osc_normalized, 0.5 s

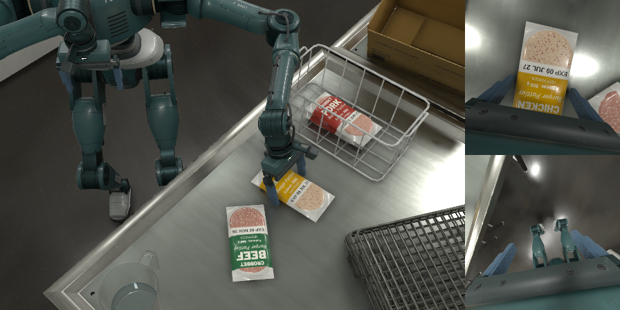R 352 21 236, 0 0 -100, 0 -100 0, 110. L 534 492 20, 21 22 -95, 72 -69 0, 110. Camera 1237 289 1088, -61 5 -79, 7 100 1

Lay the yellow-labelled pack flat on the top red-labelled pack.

[0.000, 0.000, 0.000, 0.000, 0.000, 0.000, -1.00, 0.036, 0.039, -0.003, -0.006, -0.011, 0.041, -1.00]
